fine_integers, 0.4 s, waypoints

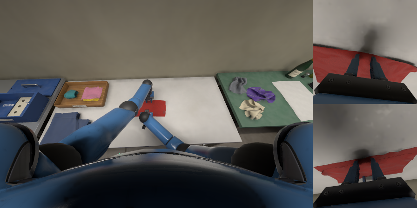R 474 74 19, 49 -1 -87, 3 100 1, 35. L 608 68 16, -7 0 -100, 2 -100 0, 34. Base. Head 0 60. Camera 97 0 855, 50 0 -87, 0 -100 0
47354,7421,1854,350,26313,-12,3521,60837,6787,1555,31387,285,-1155,3353,0,0,0,-16,10488

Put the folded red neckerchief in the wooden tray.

47346,7406,1545,353,26332,-15,3516,60877,6674,1453,31383,288,-1130,3353,-1,-6,-2,-28,10481
